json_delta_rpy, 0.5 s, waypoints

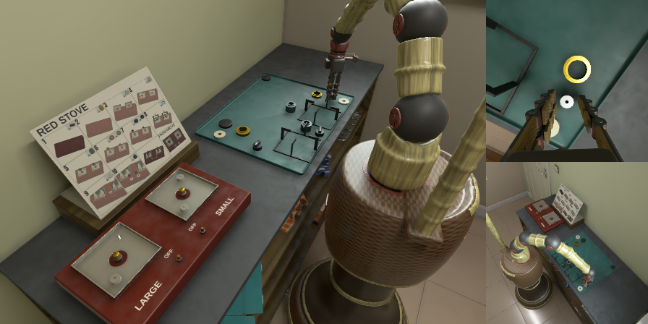R 270 -622 34, 0 0 -100, 34 -94 0, 40. Base. Camera 235 768 816, 24 -70 -67, -95 -31 -2

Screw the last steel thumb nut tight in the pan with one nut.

{"arm": {"position": {"x": -0.2, "y": 0.2, "z": -0.7}, "grip": 0.08}, "base": {"forward": 0.2, "left": 0.1, "turn_left": 0.0}}
